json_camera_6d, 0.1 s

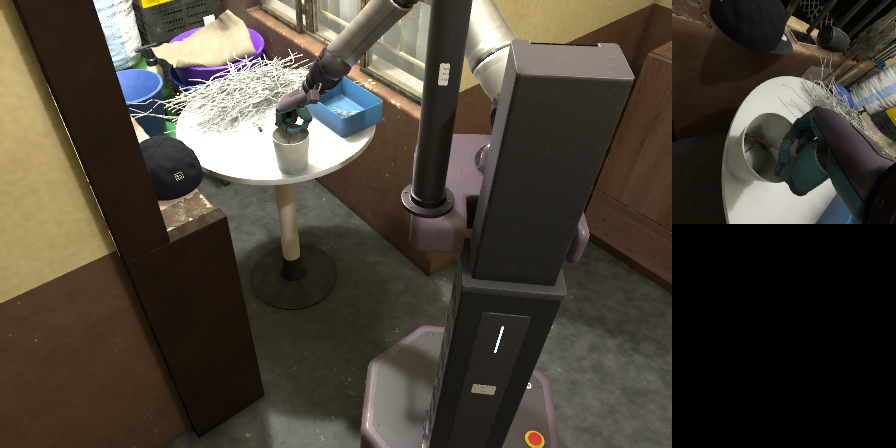R -111 -234 1436, 2 72 69, -97 -14 18, 0, tips 17 39 107, 20 49 108, 7 45 63, -10 43 56, -22 42 51. Camera 1629, -2 -73 -69
{"arm": {"position": [-0.111, -0.234, 1.436], "rotation": [-0.231, 0.675, -0.701, -0.973, -0.144, 0.182], "gripper": 0.000, "thumb": [0.017, 0.039, 0.107], "index": [0.020, 0.049, 0.108], "middle": [0.007, 0.045, 0.063], "ring": [-0.010, 0.043, 0.056], "little": [-0.022, 0.042, 0.051]}}

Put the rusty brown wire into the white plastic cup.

{"arm": {"position": [-0.111, -0.237, 1.432], "rotation": [-0.231, 0.676, -0.700, -0.973, -0.145, 0.181], "gripper": 0.000, "thumb": [0.018, 0.042, 0.105], "index": [0.020, 0.047, 0.106], "middle": [0.007, 0.044, 0.065], "ring": [-0.010, 0.042, 0.058], "little": [-0.021, 0.041, 0.052]}}
